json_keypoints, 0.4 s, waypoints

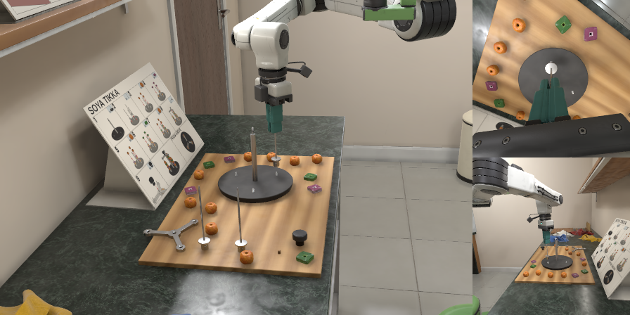R 672 34 983, -1 0 -100, -65 76 0, 3. Base. Camera 475 1347 1494, 20 -89 -41, -98 -20 -6
{"arm": {"points": [672.5, 34.2, 1103.4, 679.4, 25.6, 983.3, 664.4, 43.2, 983.4]}, "base": [0.0, 0.0, 0.000]}

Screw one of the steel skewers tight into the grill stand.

{"arm": {"points": [673.1, 34.4, 1079.7, 679.0, 27.1, 959.6, 666.0, 42.3, 959.7]}, "base": [0.1, 0.0, 0.000]}
